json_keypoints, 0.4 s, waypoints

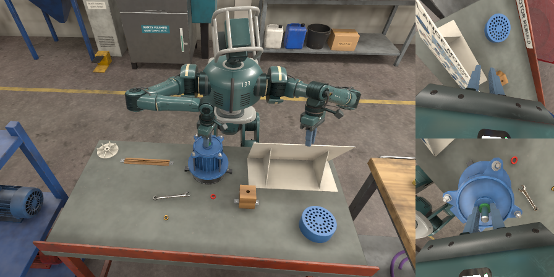R 325 -101 970, 0 0 -100, 95 -30 0, 25. L 416 311 1087, 26 6 -96, 76 -63 17, 19. Base. Camera 1198 -20 1839, -72 -7 -69, -8 100 -1
{"right": {"points": [325.4, -101.1, 1090.3, 303.9, -94.5, 970.3, 346.5, -108.0, 970.3]}, "left": {"points": [384.0, 303.5, 1202.8, 430.5, 299.0, 1090.6, 400.9, 323.4, 1084.1]}, "base": [0.0, 0.0, 0.000]}

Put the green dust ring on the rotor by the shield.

{"right": {"points": [325.6, -101.2, 1091.6, 297.0, -92.4, 971.7, 354.0, -110.4, 971.6]}, "left": {"points": [384.3, 303.5, 1202.8, 430.8, 299.0, 1090.6, 401.2, 323.4, 1084.1]}, "base": [-0.2, 0.2, 0.000]}
